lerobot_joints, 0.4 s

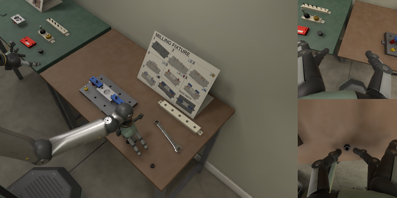R joints 17 4 20 80 -18 -98 87, 544 -378 35, 0 -1 -100, 0 -100 1, 29, tips 0 -24 145, 23 102 130, 0 22 147, -23 103 128. L joints 10 62 -71 135 62 -63 122, 453 286 174, 75 14 -64, 20 -98 1, 97, tips 0 58 145, 23 -99 133, 0 -56 147, -23 -102 129. Torso joints 935. Base. Camera 198 -859 1158, 42 41 -81, 70 -71 0
{"right_j1.pos": 17.4, "right_j2.pos": 4.4, "right_j3.pos": 20.3, "right_j4.pos": 80.3, "right_j5.pos": -17.9, "right_j6.pos": -98.5, "right_j7.pos": 87.0, "right_grip.pos": 23, "right_thumb_x.pos": 0.0, "right_thumb_y.pos": -24.5, "right_thumb_z.pos": 144.9, "right_index_x.pos": 23.0, "right_index_y.pos": 101.8, "right_index_z.pos": 130.0, "right_middle_x.pos": 0.0, "right_middle_y.pos": 22.3, "right_middle_z.pos": 146.8, "right_ring_x.pos": -23.0, "right_ring_y.pos": 103.2, "right_ring_z.pos": 128.5, "left_j1.pos": 10.1, "left_j2.pos": 62.0, "left_j3.pos": -70.6, "left_j4.pos": 135.0, "left_j5.pos": 62.4, "left_j6.pos": -63.4, "left_j7.pos": 121.9, "left_grip.pos": 77, "left_thumb_x.pos": 0.0, "left_thumb_y.pos": 58.3, "left_thumb_z.pos": 144.8, "left_index_x.pos": 23.0, "left_index_y.pos": -98.8, "left_index_z.pos": 132.5, "left_middle_x.pos": 0.0, "left_middle_y.pos": -56.0, "left_middle_z.pos": 146.7, "left_ring_x.pos": -23.0, "left_ring_y.pos": -102.2, "left_ring_z.pos": 129.4, "t1.pos": 934.9, "forward.pos": 0.0, "left.pos": 0.0, "turn_left.pos": 0.0}

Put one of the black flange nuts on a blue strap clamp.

{"right_j1.pos": 17.2, "right_j2.pos": 5.1, "right_j3.pos": 19.3, "right_j4.pos": 77.4, "right_j5.pos": -17.0, "right_j6.pos": -95.5, "right_j7.pos": 87.6, "right_grip.pos": 24, "right_thumb_x.pos": 0.0, "right_thumb_y.pos": -24.7, "right_thumb_z.pos": 144.8, "right_index_x.pos": 23.0, "right_index_y.pos": 103.3, "right_index_z.pos": 129.4, "right_middle_x.pos": 0.0, "right_middle_y.pos": 21.8, "right_middle_z.pos": 146.7, "right_ring_x.pos": -23.0, "right_ring_y.pos": 103.5, "right_ring_z.pos": 129.0, "left_j1.pos": 10.1, "left_j2.pos": 62.0, "left_j3.pos": -70.6, "left_j4.pos": 135.0, "left_j5.pos": 62.4, "left_j6.pos": -63.4, "left_j7.pos": 121.9, "left_grip.pos": 77, "left_thumb_x.pos": 0.0, "left_thumb_y.pos": 58.1, "left_thumb_z.pos": 145.0, "left_index_x.pos": 23.0, "left_index_y.pos": -102.7, "left_index_z.pos": 128.8, "left_middle_x.pos": 0.0, "left_middle_y.pos": -56.4, "left_middle_z.pos": 146.7, "left_ring_x.pos": -23.0, "left_ring_y.pos": -101.7, "left_ring_z.pos": 129.7, "t1.pos": 935.0, "forward.pos": 0.0, "left.pos": -0.1, "turn_left.pos": 0.0}
